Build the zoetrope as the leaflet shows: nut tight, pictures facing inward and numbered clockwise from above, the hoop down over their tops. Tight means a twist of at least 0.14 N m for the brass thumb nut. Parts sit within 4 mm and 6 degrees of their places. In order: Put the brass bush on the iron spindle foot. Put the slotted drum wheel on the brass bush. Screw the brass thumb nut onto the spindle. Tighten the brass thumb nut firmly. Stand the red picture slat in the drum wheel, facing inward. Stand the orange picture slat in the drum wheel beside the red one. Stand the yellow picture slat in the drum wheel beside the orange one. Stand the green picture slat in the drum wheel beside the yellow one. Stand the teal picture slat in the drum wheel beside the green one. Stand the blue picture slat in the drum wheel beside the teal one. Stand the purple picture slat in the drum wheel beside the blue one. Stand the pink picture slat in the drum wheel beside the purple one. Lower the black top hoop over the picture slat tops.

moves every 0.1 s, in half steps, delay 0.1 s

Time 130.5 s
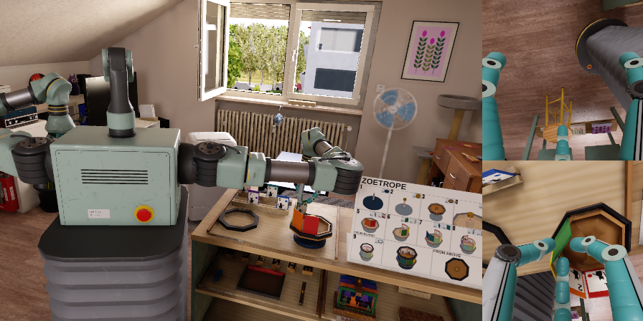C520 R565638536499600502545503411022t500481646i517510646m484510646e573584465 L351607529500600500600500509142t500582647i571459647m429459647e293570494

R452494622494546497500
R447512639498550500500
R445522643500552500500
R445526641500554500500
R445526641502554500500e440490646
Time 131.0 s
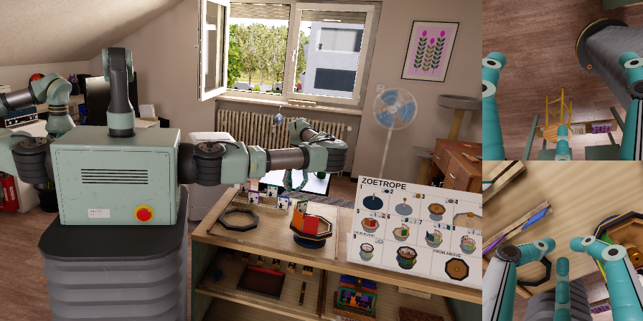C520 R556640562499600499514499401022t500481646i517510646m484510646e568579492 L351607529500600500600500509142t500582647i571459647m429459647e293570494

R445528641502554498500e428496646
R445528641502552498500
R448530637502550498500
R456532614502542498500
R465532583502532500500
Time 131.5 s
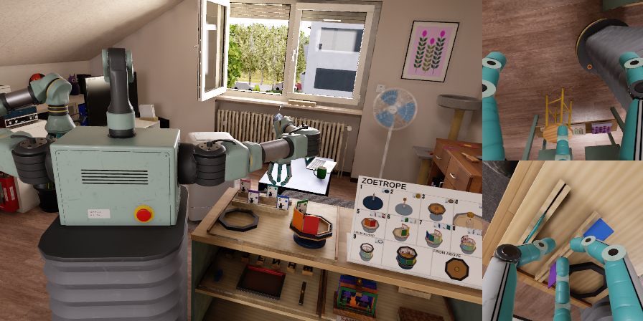C520 R546646589500600499480499402022t500481646i517510646m484510646e553580519 L351607529500600500600500509142t500582647i571459647m429459647e293570494

R480524547502520500500
hold
hold
hold
R498498498
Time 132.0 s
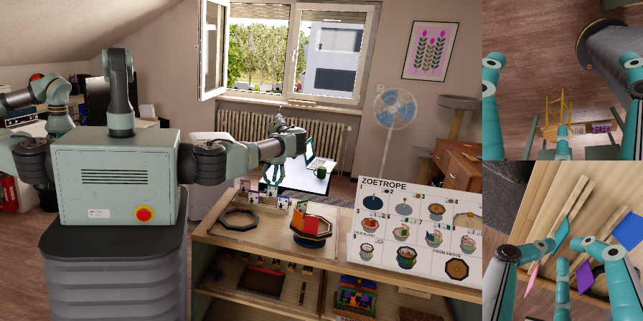C520 R544649595499600500471500404022t500481646i517510646m484510646e548582525 L351607528500600500600500509142t500582647i571459647m429459647e293570494

hold
hold
hold
R498514498t500504500i496498500m503498500
R500530498500500498500
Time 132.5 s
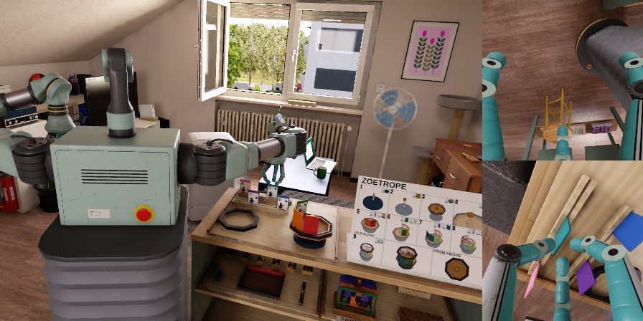C520 R543650596499600500471500404019t500483646i515509647m485509646e547582525 L351607529500600500600500509142t500582647i571459647m429459647e293570494

R500542498t500504500i496498500
R498540498t500504500i496497500m503498500
R498528498t500504501i496497500m503498501
Rt500504501i496497500m503498501
Rt500505500i495497500m504498500
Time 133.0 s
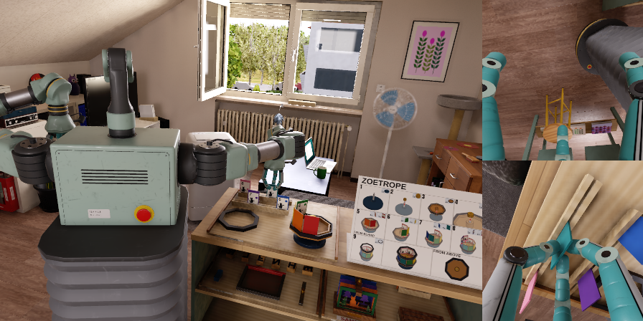C520 R543657596500600500471500404007t500489647i510506647m489506647e547586526 L351607529500600500600500509142t500582647i571459647m429459647e293570494

Rt500501500i499500500m505497500
Rt500500499m505497499
Ri501500499m505496499
Rt500506497i495496497m504497497
Rt500511495i489493494m508494494
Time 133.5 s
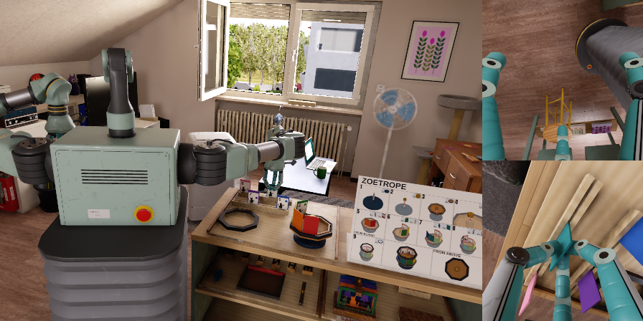C520 R543657596500600500471500404004t500489647i508505646m494504647e547586526 L351607529500600500600500509142t500582647i571459647m429459647e293570494

Rt500515493i484490490m513491490
Rt500515493m514490490
R498492498
R498474498i487490491
R498448498
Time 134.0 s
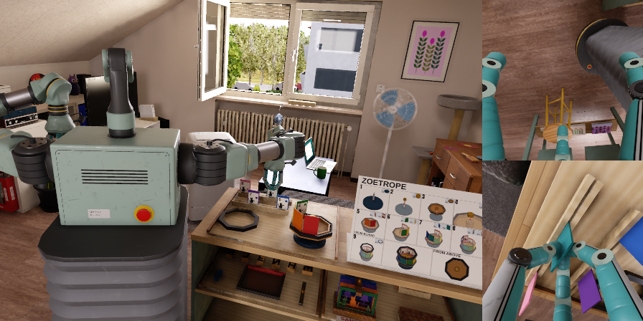C520 R543656596500600500471500404000t500491647i506505646m494505646e547585526 L351607529500600500600500509142t500582647i571459647m429459647e293570494

R498412498
R501386492
R515382474500500502500
R533396449
R552432420501500504500
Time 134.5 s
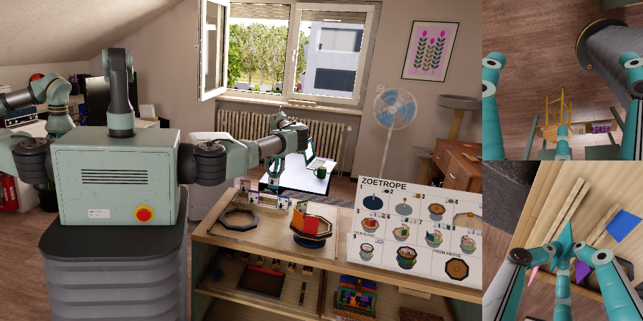C520 R546636592500600500471500404000t500491647i506505646m494505646e550576522 L350607529500600500600500509142t500582647i571459647m429459647e293570494

R569464396501500506500
R579488382501500508500
R582496376501500508500
R582500376501500506500i487489490m513489490
R582500376503500507500
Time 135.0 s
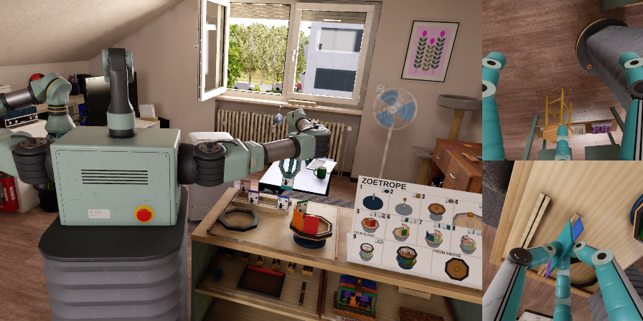C520 R560634572495600502471500404000t500491647i506505645m494505646e564576500 L351607529500600500600500509142t500582647i571459647m429459647e293570494

R582504376503500509500
R580510376503502509500
R576516375502502511500
R568522376502500511500
R550522387
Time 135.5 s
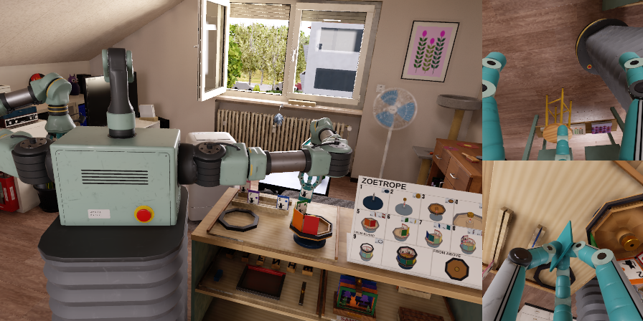C520 R577637546489599504471500404000t500491647i506505645m494504646e572582476 L351607529500600500600500509142t500582647i571459647m429459647e293570494

R529516405
R513508437t500514492i488488491m512489491
hold
hold
hold
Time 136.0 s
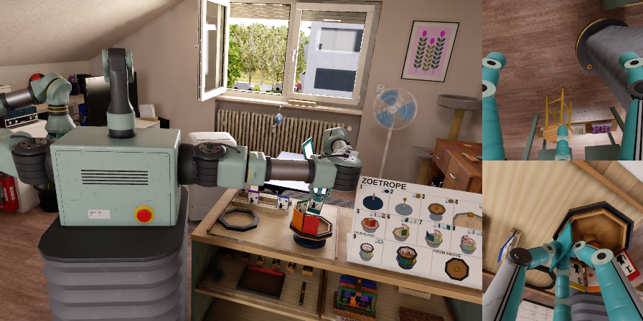C520 R579639537488599504471500404000t500491647i506504646m494504646e573584465 L351607529500600500600500509142t500582647i571459647m429459647e293570494

R498498498
hold
hold
R497504495504500499500
R497510495507500495500
R497516495
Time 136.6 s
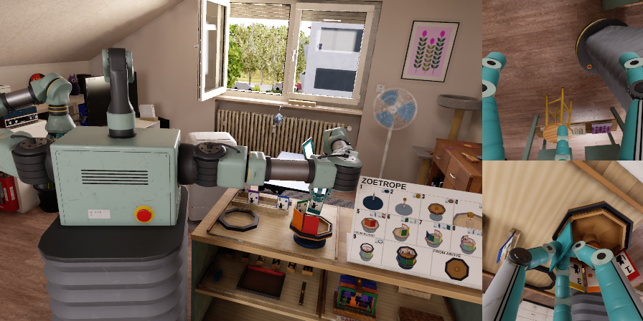C520 R579640537488599505471501404000t500491647i506504646m494504646e573585464 L351607529500600500600500509142t500582647i571459647m429459647e293570494

R496514497
R500510498
R505506497500502498500
R500506498499502492500
R492508499498502486500
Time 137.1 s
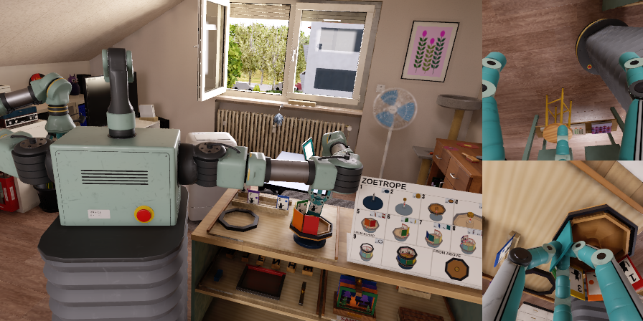C520 R580643536490599507471503404000t500491647i506504646m494504646e573585463 L351607529500600500600500509142t500582647i571459647m429459647e293570494

R484510499498500479500
R480510499498496479500
R476506500499484484500t499515491i489488491m511488491e497508506
R473502501500470490500e499508504
R473498503501460496500e500506502
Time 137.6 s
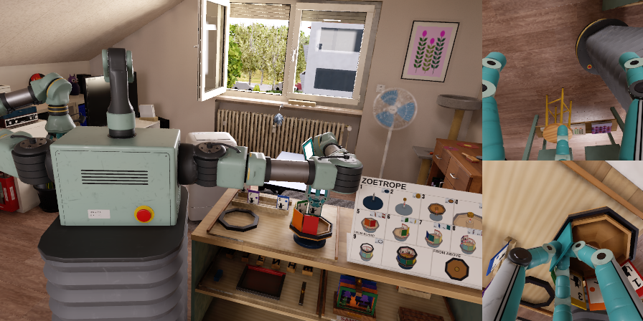C520 R577645537501600505474505403000t500490647i505504645m494504646e573586463 L351607529500600500600500509142t500582647i571459647m429459647e293570494

R471498501502454498500
R472498499502452500500
R470498497502450500500
R470496495502448500500
R469496493502448500500
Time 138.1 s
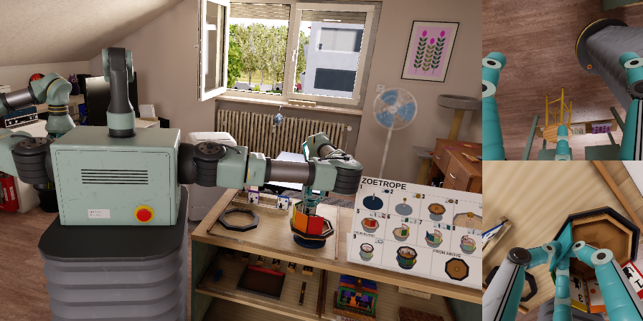C520 R572645537501600506505506400000t500490647i505504645m494504646e573586462 L351607529500600500600500509142t500582647i571459647m429459647e293570494

R471496491502448500500
R471498489502450500500t499515492i490488492
R474496487502452500500
R476496488502456500500
R484496489500468500500t499515492
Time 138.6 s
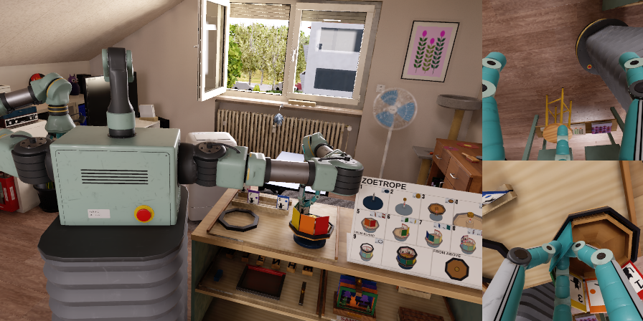C520 R567645536498600508538508408000t500490647i506504646m494504646e573586461 L351607529500600500600500509142t500582647i571459647m429459647e293570494

Rt499515492m511489492
Rt499515491
Rt499516491i491488492
Rt499516491
Rt499516491
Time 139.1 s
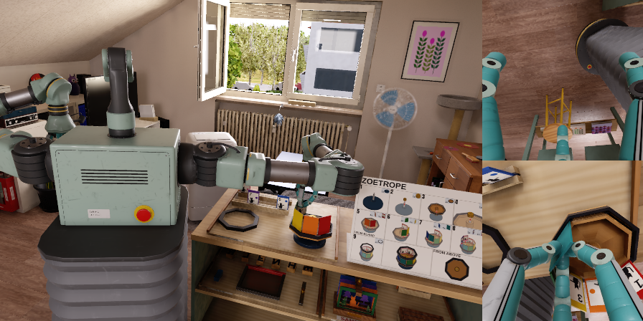C520 R565645535497600507548508413000t500490647i506504646m494504646e573585460 L351607529500600500600500509142t500582647i571459647m429459647e293570494

Rt499512494i492492494m508492494
Rt500504498i498497498m503497498
Rt500499500i501500500m499500500
Rt500498500i502501500m498501500
Rt500497500i503501500m497501500
Rt500497500i504502500m496502500
Rt500492499i509505500m491505500
Rt500494499
